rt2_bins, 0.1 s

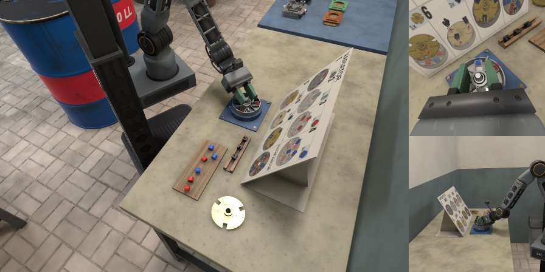R 199 -455 71, -1 -90 -44, -100 1 0, 33. Base. Camera -248 -947 706, 28 54 -79, 85 -53 -5

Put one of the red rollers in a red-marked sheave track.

0 128 128 131 128 128 128 152 128 128 128
